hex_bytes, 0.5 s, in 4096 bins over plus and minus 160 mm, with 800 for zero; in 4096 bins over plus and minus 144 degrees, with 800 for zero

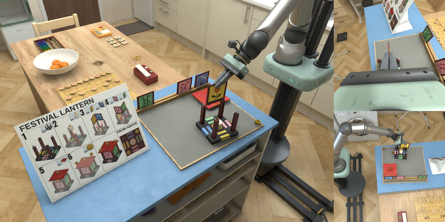R 203 595 865, -66 68 -33, -44 0 90, 2. Base. Camera 858, 0 65 76, 100 -1 0

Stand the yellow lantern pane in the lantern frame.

6EE51E7A17FA800807FFF800800800
